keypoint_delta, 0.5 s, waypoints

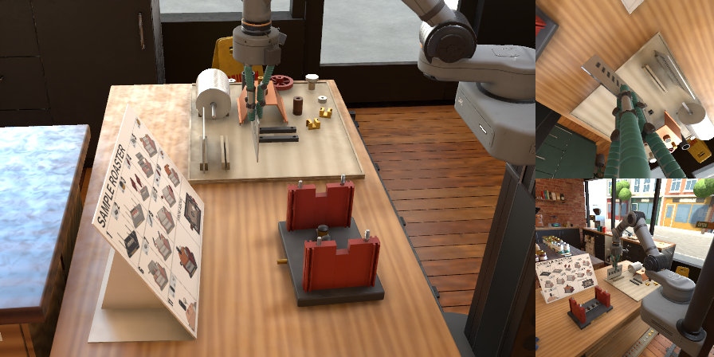R -19 688 1341, -2 100 0, -99 -2 -11, 8. Base. Camera 877, 1 54 84, 100 -2 0

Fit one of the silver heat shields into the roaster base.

R609439350496499498511500498
